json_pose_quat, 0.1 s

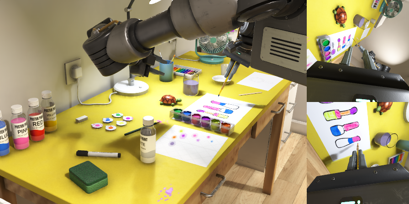R 555 -214 117, 31 14 -94, 86 39 34, 6. L 626 54 177, 5 -88 -46, 27 -44 86, 33. Camera -398 806 591, 75 -53 -40, -57 -82 1
{"right": {"position": [0.555, -0.214, 0.117], "rotation": [0.095, 0.534, 0.827, 0.147], "gripper": 0.006}, "left": {"position": [0.626, 0.054, 0.177], "rotation": [0.515, 0.846, 0.128, -0.048], "gripper": 0.033}}

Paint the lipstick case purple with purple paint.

{"right": {"position": [0.555, -0.214, 0.118], "rotation": [0.096, 0.534, 0.827, 0.148], "gripper": 0.000}, "left": {"position": [0.625, 0.054, 0.178], "rotation": [0.515, 0.846, 0.127, -0.048]}}
